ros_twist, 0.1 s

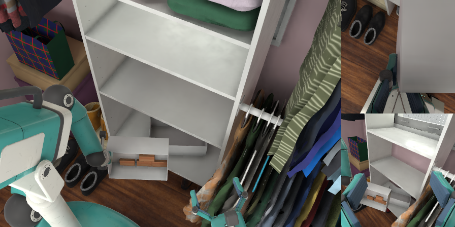R 307 -262 1125, 74 67 -7, 67 -73 15, 96. L 441 226 578, 40 19 -90, 44 -90 1, 2. Camera -43 -317 1937, 50 25 -83, 47 -88 1

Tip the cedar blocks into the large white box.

right_twist: {linear: {x: -0.003, y: -0.001, z: -0.092}, angular: {x: 0.00, y: 0.00, z: 0.00}}
right_gripper: {position: 0.096}
left_twist: {linear: {x: 0.002, y: 0.000, z: -0.090}, angular: {x: 0.00, y: 0.00, z: 0.00}}
left_gripper: {position: 0.000}
